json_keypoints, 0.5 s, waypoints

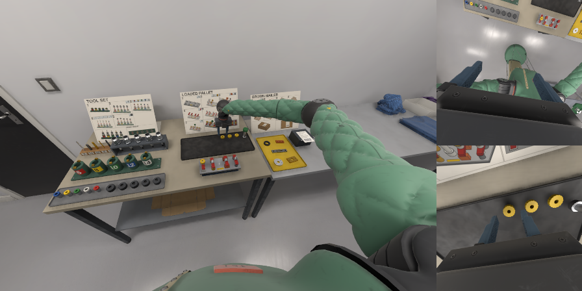R 926 -185 57, 0 0 -100, 1 -100 0, 48. L 419 263 870, 0 0 -100, 0 -100 0, 110. Base. Head -10 45. Camera 143 -12 740, 69 -12 -71, -17 -98 0
{"right": {"points": [926.5, -185.1, 176.7, 926.1, -151.2, 56.7, 926.9, -218.9, 56.7]}, "left": {"points": [418.9, 263.7, 989.9, 419.0, 198.2, 870.2, 419.0, 328.2, 869.6]}, "base": [0.0, 0.0, 0.000], "head": [-0.175, 0.784]}

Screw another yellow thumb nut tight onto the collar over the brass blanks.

{"right": {"points": [926.7, -184.5, 140.2, 926.4, -150.7, 20.2, 927.0, -218.4, 20.2]}, "left": {"points": [419.7, 263.8, 989.7, 419.8, 198.4, 869.9, 419.8, 328.4, 869.4]}}
